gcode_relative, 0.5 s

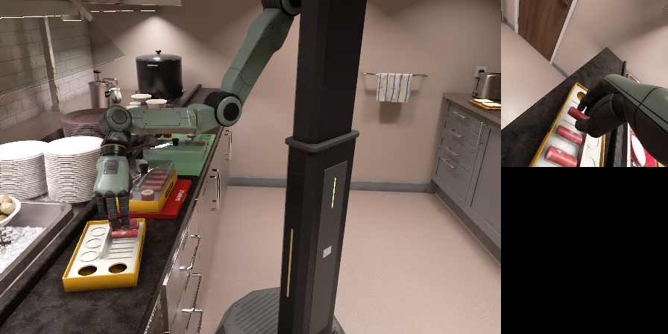R 46 632 994, 0 -1 -100, -79 62 -1, 16, tips 20 38 149, 31 73 150, 8 73 150, -13 50 73. Base. Camera -826 1032 1510, 66 -65 -37, -70 -72 2

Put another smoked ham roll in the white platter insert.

G91 G1 X-7.9 Y10.2 Z-26.5 A0.1 B-0.2 C2.6 S1.2
